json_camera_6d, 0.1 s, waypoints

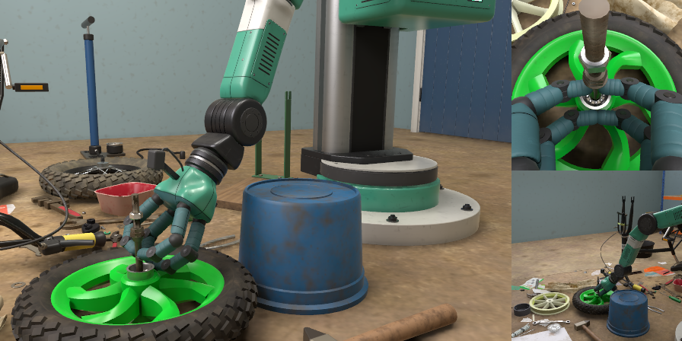R -153 128 644, -49 81 -33, -72 -16 67, 3, tips 18 -11 130, 18 9 130, -18 6 129, -18 -5 129. Camera 330, 0 -98 -18
{"arm": {"position": [-0.153, 0.128, 0.644], "rotation": [-0.492, -0.567, -0.660, -0.722, -0.157, 0.673], "gripper": 0.003, "thumb": [0.018, -0.011, 0.130], "index": [0.018, 0.009, 0.130], "middle": [-0.018, 0.006, 0.129], "ring": [-0.018, -0.005, 0.129]}}

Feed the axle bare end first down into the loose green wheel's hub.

{"arm": {"position": [-0.152, 0.128, 0.645], "rotation": [-0.484, -0.573, -0.661, -0.723, -0.163, 0.671], "gripper": 0.003, "thumb": [0.018, -0.013, 0.130], "index": [0.018, 0.009, 0.130], "middle": [-0.018, 0.006, 0.129], "ring": [-0.018, -0.006, 0.129]}}
